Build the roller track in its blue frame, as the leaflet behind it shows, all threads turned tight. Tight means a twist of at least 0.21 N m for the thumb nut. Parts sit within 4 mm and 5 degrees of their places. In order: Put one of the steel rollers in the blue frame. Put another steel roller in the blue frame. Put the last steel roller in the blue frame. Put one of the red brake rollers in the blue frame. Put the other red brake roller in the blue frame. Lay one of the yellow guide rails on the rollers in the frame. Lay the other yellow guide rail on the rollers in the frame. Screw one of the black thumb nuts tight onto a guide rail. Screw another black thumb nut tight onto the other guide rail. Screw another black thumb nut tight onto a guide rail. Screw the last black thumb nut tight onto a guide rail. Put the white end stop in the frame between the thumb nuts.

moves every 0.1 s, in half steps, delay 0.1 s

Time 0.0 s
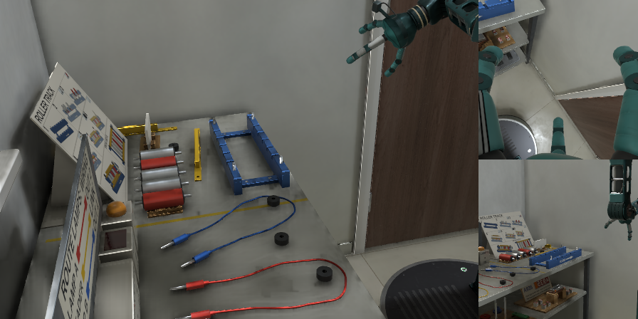C527 R587592582446566551571504570148t500416653i573542653m427542653e639558499

hold
R496500482497496494500t500506500i495497500m505497500
R488502450494490486500t500512500i490494500m510494500
R479502422493484479500t500511500i490494500m510494500
R474502402492480474500t500508500i491495500m509495500
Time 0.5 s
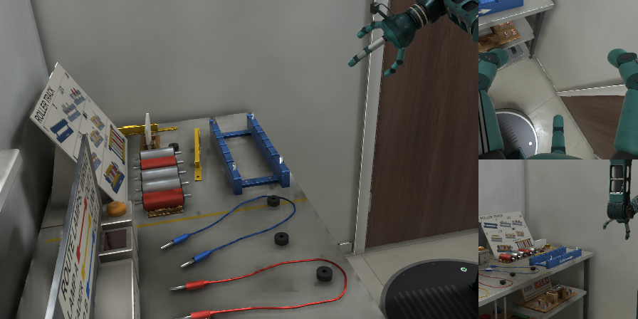C527 R585592575448572547568501574133t500425653i565537653m435537653e640558497

R474502394490476473500t500506500i491495500m509495500
R473504392489474474500t500505500i491495500m509495500
R473504392489472477500t500506500i491495500m509495500
R473504392487472482500t500507500i491495500m509495500
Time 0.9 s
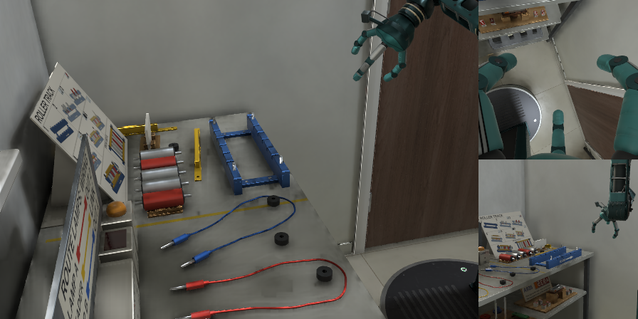C527 R579593551456584533553494585111t500433653i554531653m446531653e643557491

R473504392487472484500t500508500i490494500m510494500
R473506392489470489500t500508500i490494500m510494500
R473506392489468491500t500508500i490494500m510494500
R471504391489468497500t500508500i490494500m510494500
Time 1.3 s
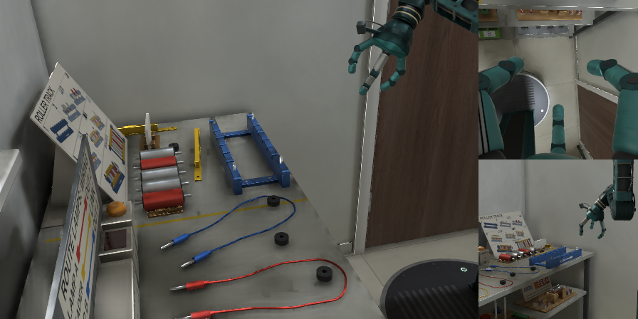C527 R573594525461591516531496595084t500444653i541524653m459524653e650556491

R471504391490470501500t500508500i495497500m505497500
R473506392490470504500t500510500i496497500m504497500
R474506391489468508500t500512500
R474506391487468510500t500506498i489494497m511494497
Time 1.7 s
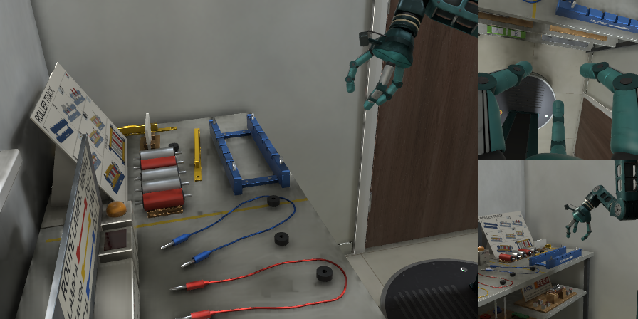C527 R567595501458591502509502600066t500457653i535520653m465520653e653556494

R473506389487470513500t500502500i499499500m501499500
R471506391487470515500t500504499i497498499m503498499
R473506392487470518500t500502501i504502501m496502501
R473506392489470520500t500501500
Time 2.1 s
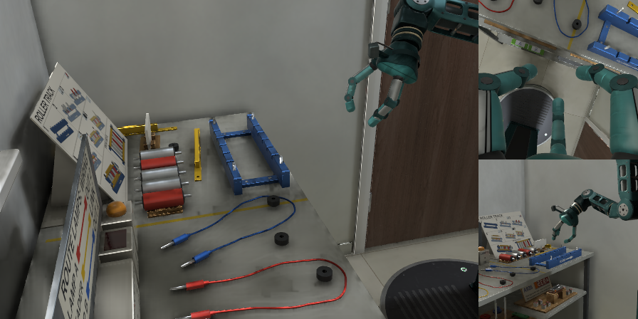C527 R562597480452587487489509599056t500461652i530518652m470518652e654556498

R473506392488470523500
R473506392488472525500
R474506405488476523500
R479504425491480520500
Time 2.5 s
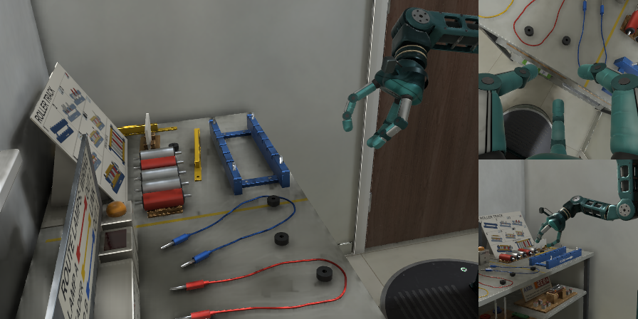C527 R557598456443577470467512594060t500461652i533519653m467519653e650557501

R488502453494488514500
R495500480496494507500
hold
hold
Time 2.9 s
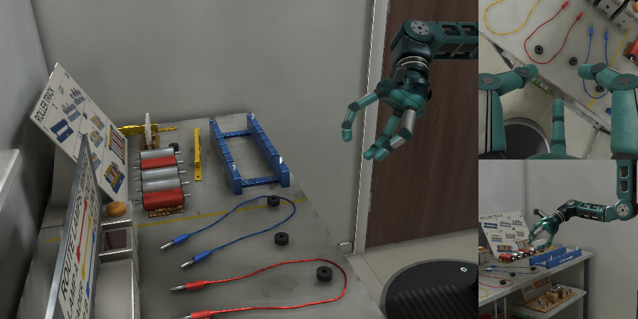C527 R555598448440571463459512590060t500461652i533519653m467519653e646557501

hold
B500500498
B500500493
B500500486
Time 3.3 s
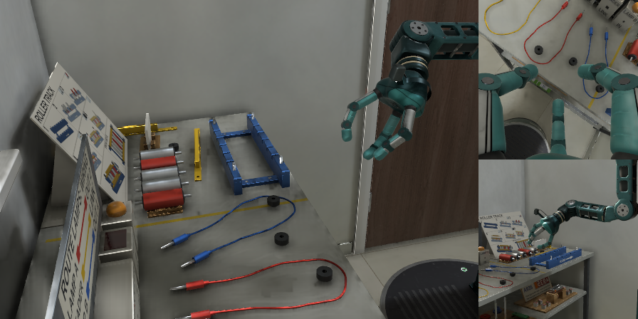C527 R554598448440571463459512590060t500461652i533519653m467519653e646557501

B500500479
R499500501 B500500472
B500500465
B500500459
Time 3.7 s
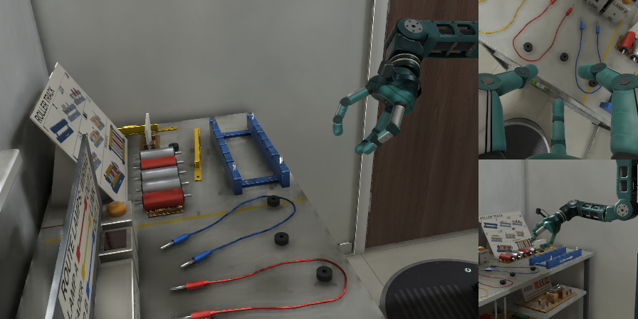C527 R551598456437571468465512593060t500461652i533519653m467519653e646557502

B500500454
B500500448
R499500501500502500500 B500500442
B500500437
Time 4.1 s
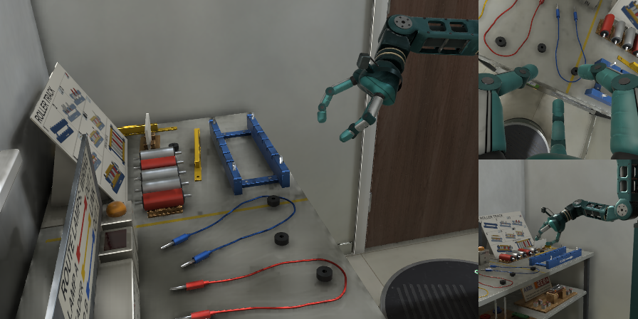C527 R545598472433571477479512597060t500461652i533519653m467519653e646557504

R501500501 B500500433
B500500429
B500500425
B500500422
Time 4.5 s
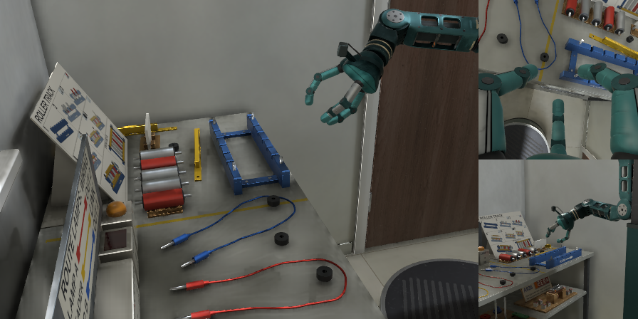C527 R541598496430571492501512599060t500461652i533519653m467519653e647557506

B500500420
B500500418
B500500416
B500500415
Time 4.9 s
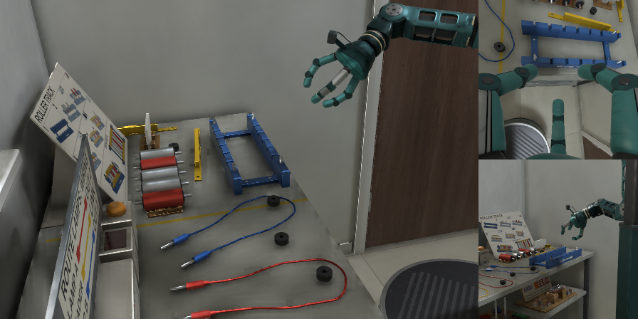C527 R543598525430571509525512596060t500461652i533519653m467519653e648557509

B500500414
B500500415
B500500416
B500500417
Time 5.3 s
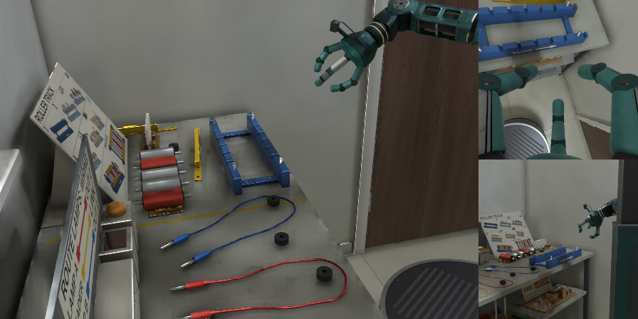C527 R553598554434571526548512587060t500461652i533519653m467519653e650557512

B500500419
B500500422
B500500425
B500500429
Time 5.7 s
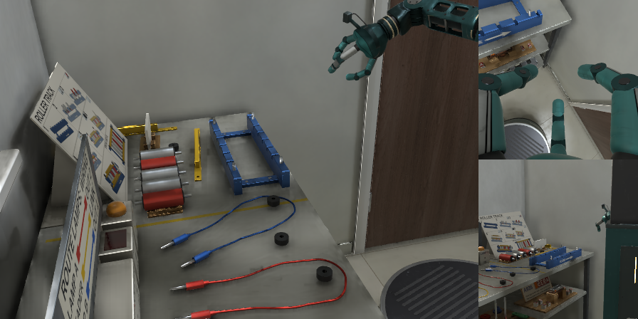C527 R570598580444571543570512571060t500461652i533519653m467519653e653557514

B500500433
B500500437
B500500442
B500500448
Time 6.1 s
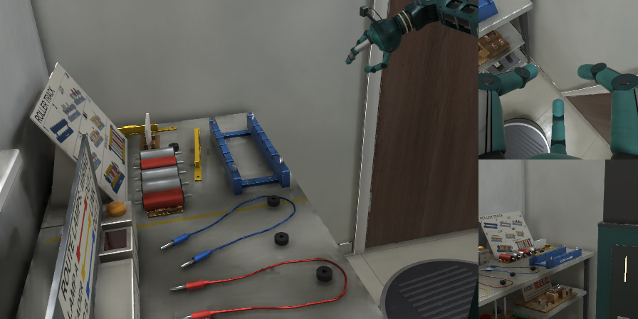C527 R587598595453571553582512556060t500461652i533519653m467519653e656557515

B500500453
B500500460
B500500466
B500500472
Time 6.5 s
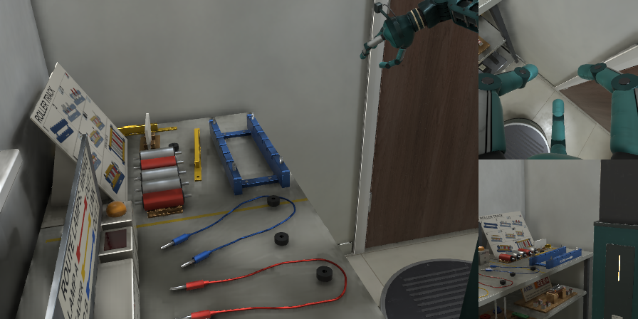C527 R598598603459571558588512547060t500461652i533519653m467519653e657557515

R499500499 B500500479
B500500486
R497500500500498500500 B500500493
B501500500
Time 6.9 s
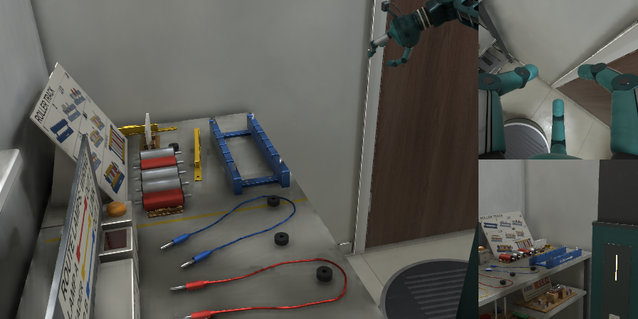C527 R604598606463571560590512542060t500461652i533519653m467519653e658557515

R500500500500500500500 B504500508
R500500500 B508500517
B512500524
B516500531
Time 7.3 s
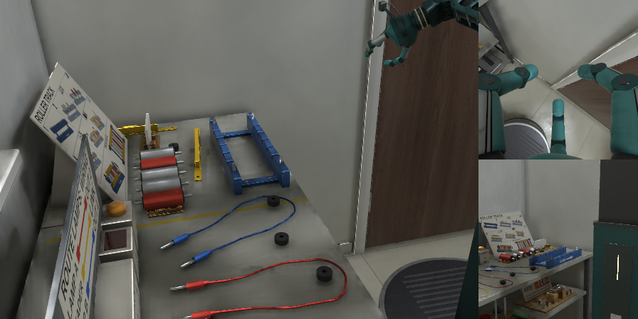C527 R600598606461571559589512545060t500461652i533519653m467519653e657557517

B520501539
R499500501 B523501546
R497500500 B527501551
B530502557
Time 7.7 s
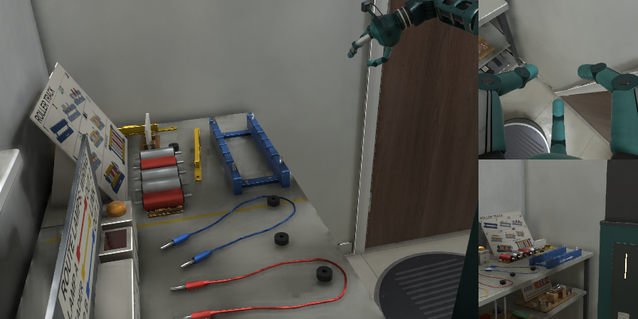C527 R586598608454571554583512555060t500461652i533519653m467519653e654557525

B533502563
B535502567
B537503571
B539503576
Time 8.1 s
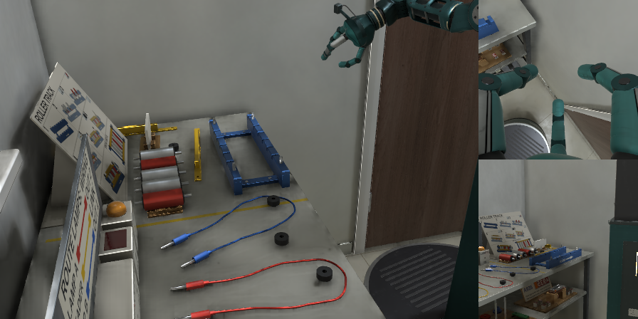C527 R560598605443571542568512572060t500461652i533519653m467519653e644557540

B541503577
B542503580
B543503582
R499500499 B544504583
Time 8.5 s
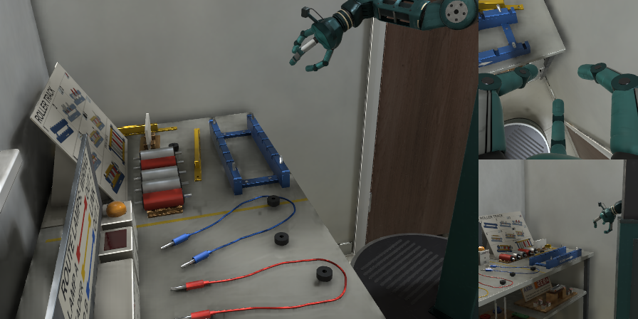C527 R537598597436571529552512585060t500461652i533519653m467519653e635557550

B544504584
B543504583
B542503580
B542503578
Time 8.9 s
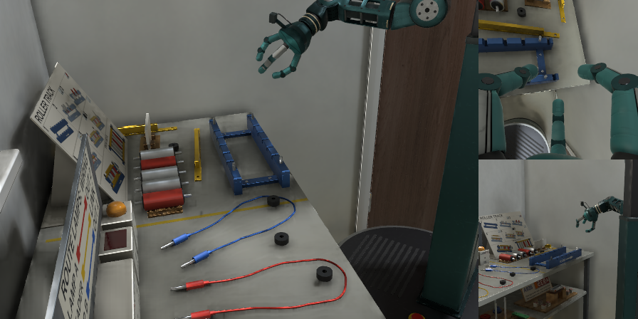C527 R512598581430571512529512595060t500461652i533519653m467519653e618557561

B541503577
B539503574
B536503569
B534503565
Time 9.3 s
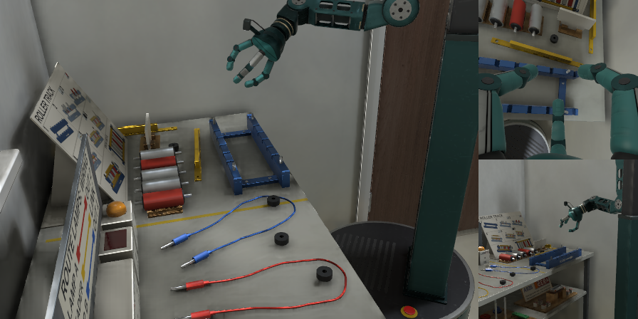C527 R493598562429571496506512599060t500461652i533519653m467519653e601557567

B531503559
B528502553
B525502545
B522502540
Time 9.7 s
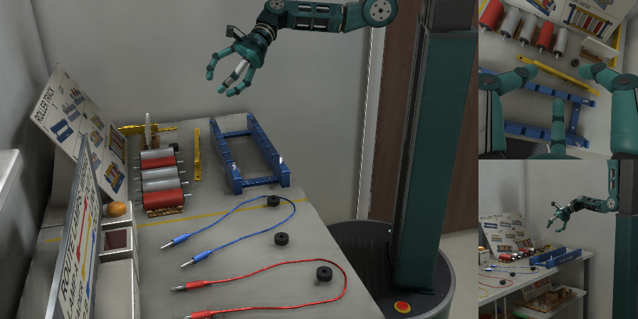C527 R481598543432571482487512598060t500461652i533519653m467519653e584557568

R501500501 B518501534
B514501527
B510501521
B507501514
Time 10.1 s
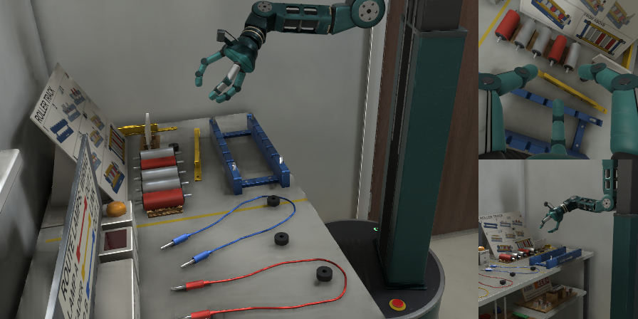C527 R477598534433571476479512597060t500461652i533519653m467519653e577557568

R501498501
hold
hold
hold
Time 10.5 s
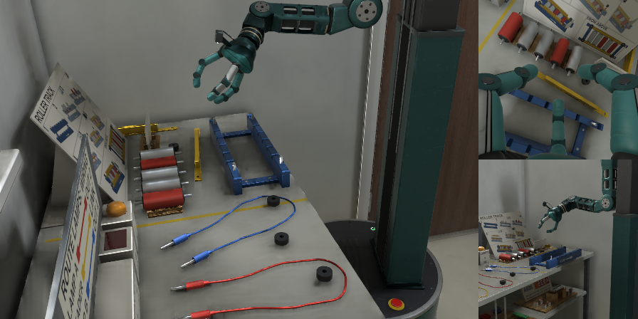C527 R476598534434571476478512597060t500461652i533519653m467519653e577557568

hold
hold
hold
hold
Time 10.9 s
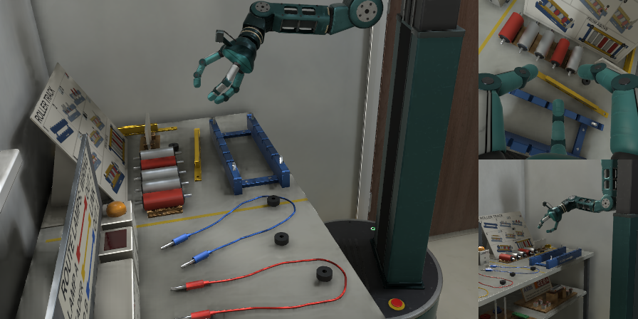C527 R476598533434571476478512597060t500461652i533519653m467519653e577557568

hold
R479488487504500487500 B500500500
R454476473507498476500
R430466460509498472500
R417462453510498470500
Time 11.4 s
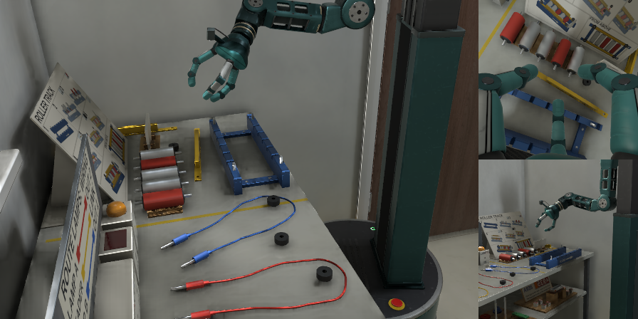C527 R472595531440577477478511597060t500461652i533519653m467519653e568558567

R413458448510496473500
R417458450510496473500
R430464457513498465500
R442470464517498458500
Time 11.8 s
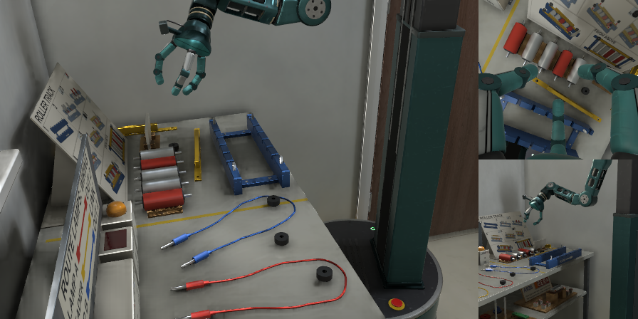C527 R453587519461591484478508597060t500461652i533519653m467519653e531548558

R448472470520498455500
R458478477517500461500
R469484483513500468500
R480490489510500473500
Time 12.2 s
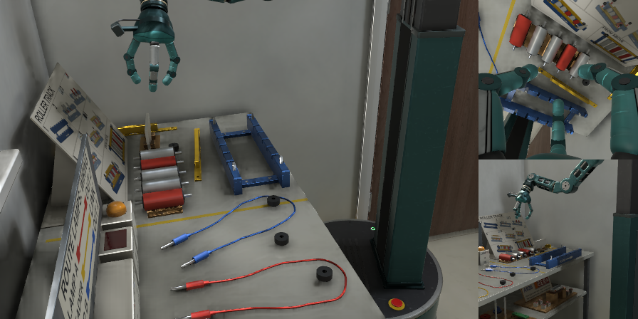C527 R444582514488599495479502598060t500461652i533519653m467519653e511532551

R492492494
R499498499501500496500
hold
hold
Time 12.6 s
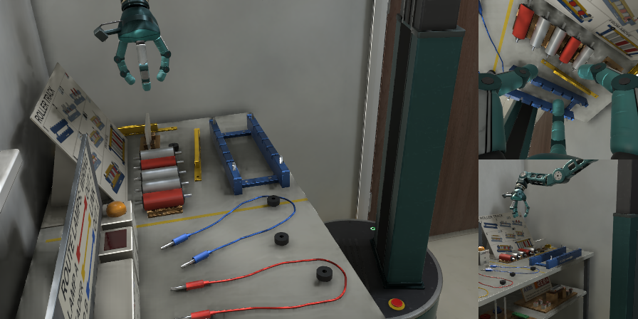C527 R442581513500600500479500598060t500461652i533519653m467519653e501520548

hold
R500506500e501510501
R501516499e501520501
R503528500e501530501
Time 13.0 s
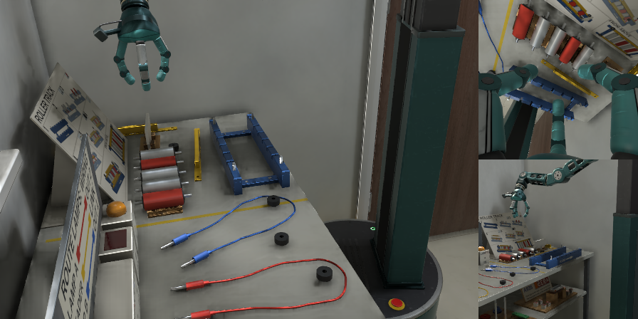C527 R442581512500600500479500598060t500461652i533519653m467519653e501520548

R500536500e500536500
R499546501e500542500
R499554501e499542501
R500552500e500540500
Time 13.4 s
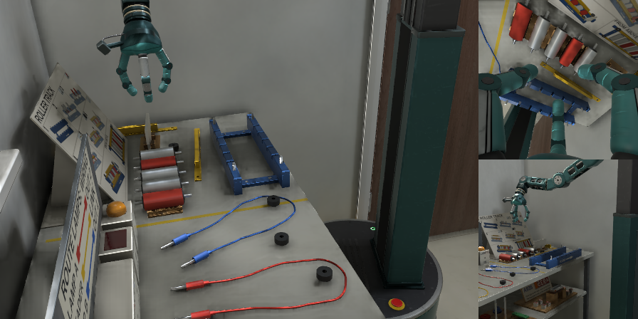C527 R442589512500600500479500598060t500461652i533519653m467519653e501528548

R499544499e500540500
R500540500e500542500
R500540500e500542500
R500538500e500544500
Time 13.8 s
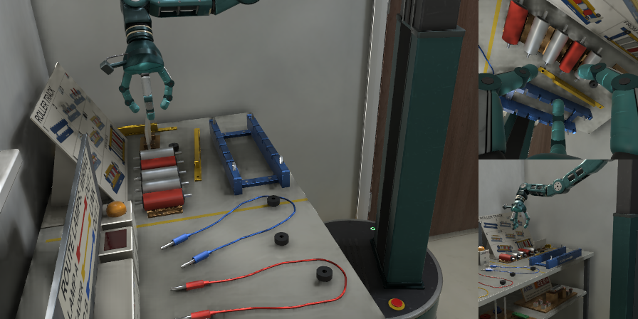C527 R442600512500600500479500598060t500461652i533519653m467519653e501537548

R500544500e500544500
R500544500e501544501
R500542500e500544500
R500544500e500544500
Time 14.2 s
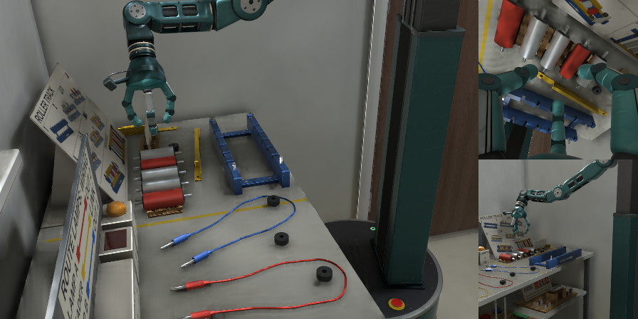C527 R442610512500600500479500598060t500461652i533519653m467519653e501548548

R500544500e500544500
R500544500e500544500
R500542500e500544500
R500542500e501544501
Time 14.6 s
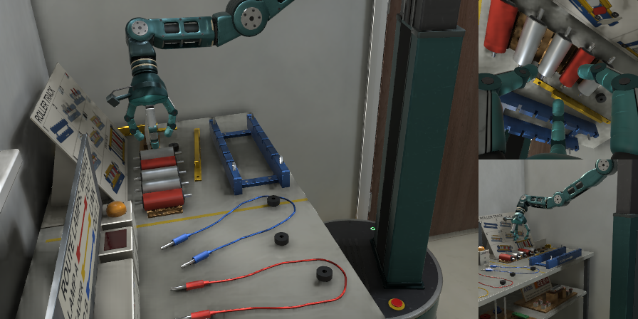C527 R442620512500600500479500598060t500461652i533519653m467519653e501558548

R500542500e500544500
R500544500e500544500
R500538500e501546501
R500528500e501544501
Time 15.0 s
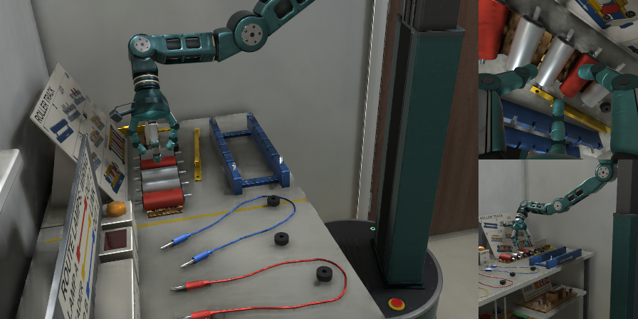C527 R442629512500600500479500598060t500461652i533519653m467519653e501568548

R500518500e501530501
hold
R500502500
hold
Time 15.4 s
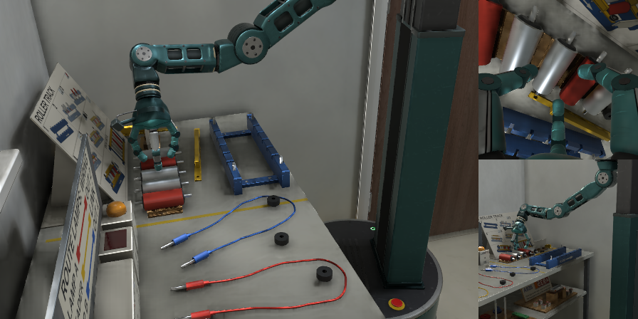C527 R442632512500600500479500598060t500461652i533519653m467519653e501572548

hold
hold
R501510501
R501518501
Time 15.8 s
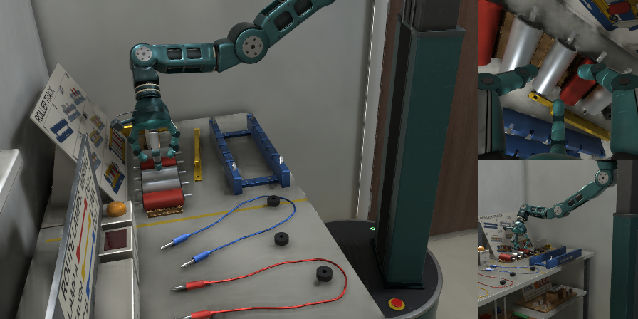C527 R442633512500600500479500598060t500461652i533519653m467519653e501571548

R501522501
R500522500499498501500
R501522499
R500522500
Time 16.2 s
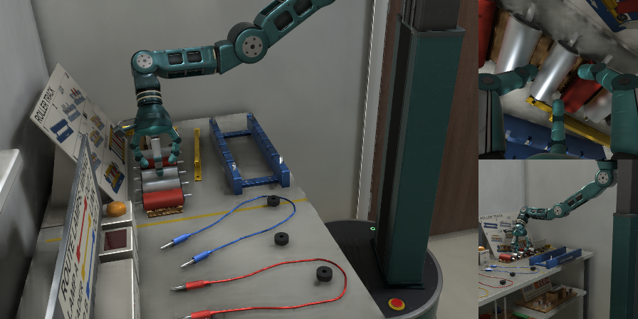C527 R442637513500600500478500598060t500461652i533519653m467519653e501571548

R500520500
R500520500t500502500i499499500m501499500
R500512500t500503500i496498499m504498499
R499504501t500502500i498499500m502499500
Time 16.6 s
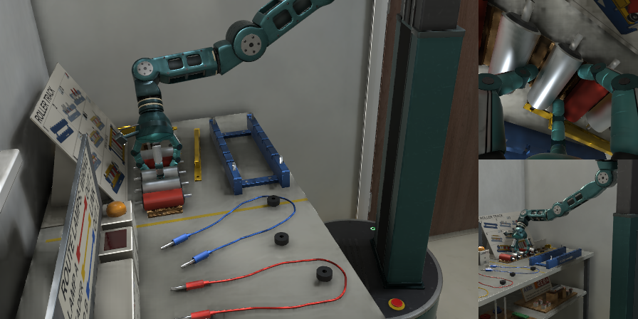C527 R442642513500600500478500598059t500462652i533519653m468519652e500570548

Rt500502499i497498499m503498499
R499500504t500509498i489494497m511494497
Rt500517495i480488492m520488492
R499500504t500524491i474485487m526485487
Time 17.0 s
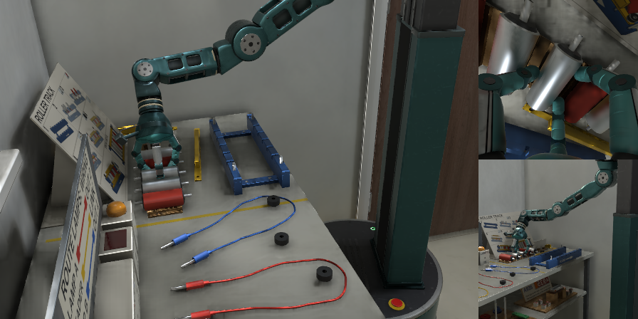C527 R442642513500600500478500598048t500463652i526515651m474515651e500570548

Rt500526490i479488490m520488490
Rt500525491i483490491
Rt500525492i486492493m513492493
Rt500524493i488493494m512493494
Rt500523493i489493494m511493494
Ri490494495m510494495
R501498501t500522493i491495495m509495495
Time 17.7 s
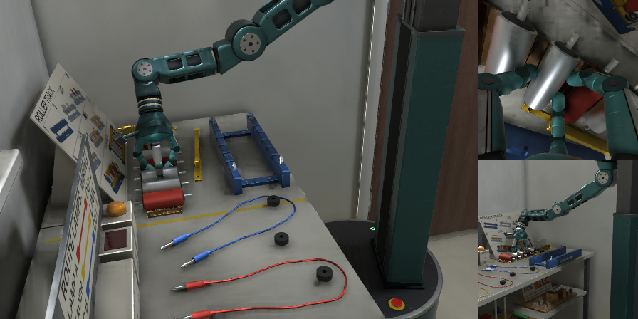C527 R442642513500600500478500598038t500461653i518511649m482511648e500570548

R501488501t500521494m509495496e499486501
R499474501i492495496m508495496e497468500
R497460500e497458500
R501458501e500460500
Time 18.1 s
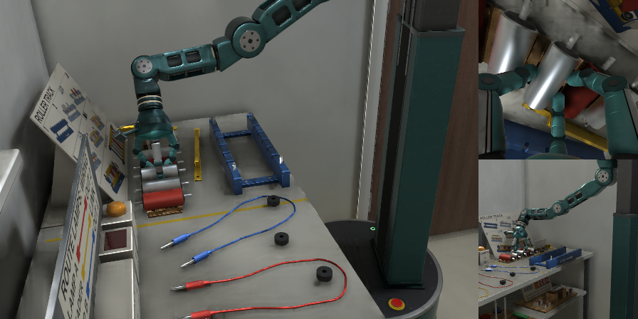C527 R441638513500600500478500598038t500461653i518511649m482511648e500565548

R501462501t500520494e500462500
R500478500i493496496m507496496e499474499
hold
hold
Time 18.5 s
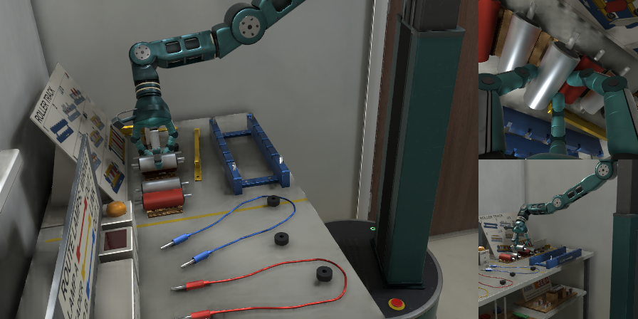C527 R442632514500600500478500598038t500461653i518511649m482511648e500559548

R500498500
Rt500521494i492495496m508495496
hold
R503486500499500501500
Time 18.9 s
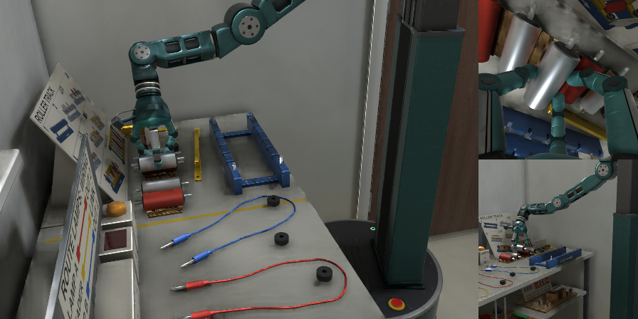C527 R442632513500600500478500598038t500461653i518511648m482511648e500559548

R506464500497500506500
R511454503496500513500
R523464506490500521500
R531478506487500527500
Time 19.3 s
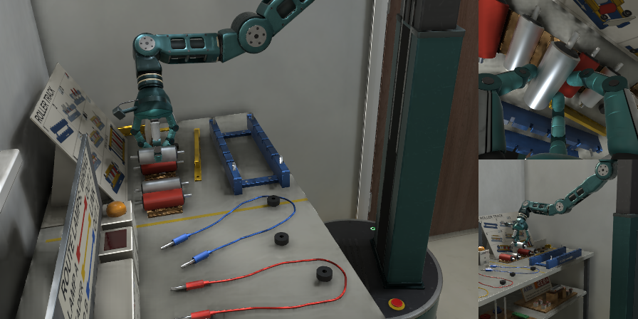C527 R443624514493600497478502598038t500461653i518511648m482511648e509572551

R534484506487500530500
R534484506486500531500
R547492507478500541500
R566500510474500554500
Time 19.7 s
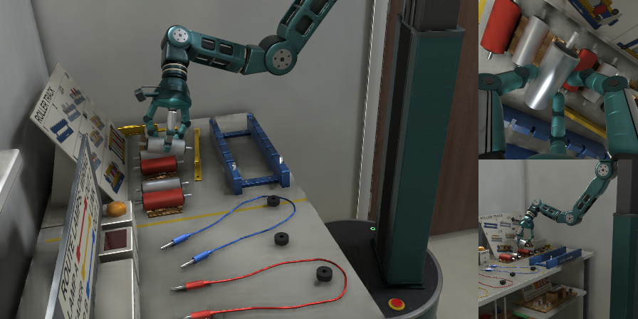C527 R449621515473596488477506597038t500461653i518511648m482511648e522583555

R586502516474500554500
R599498518478500541500
R605498518486498520500
R605500515497498497500
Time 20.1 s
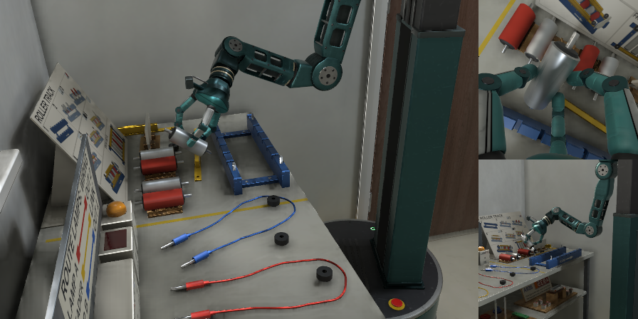C527 R465620517443577472474515595038t500461653i518511648m482511648e555598564

R599500512510498473500
R592500511523498449500
R581502511532500435500
R566510508536502431500
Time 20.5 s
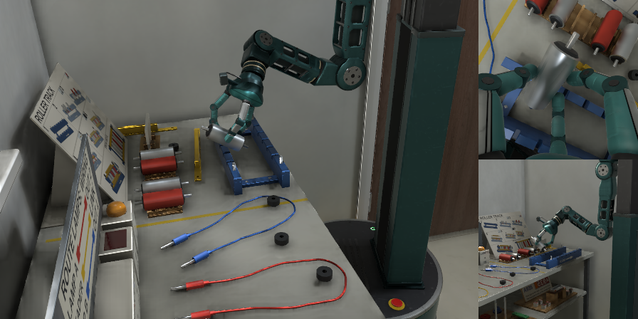C527 R488621520456587476474514596038t500461653i518511648m482511648e567599567

R548522506533502439500
R530534504524500459500
R518540502513500476500
R510542501506500489500
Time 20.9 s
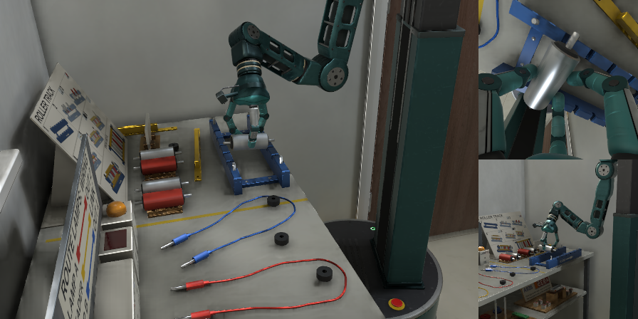C527 R500626522495600497478502598038t500461653i518511648m482511648e555597562

R501534501
R500518500
hold
hold
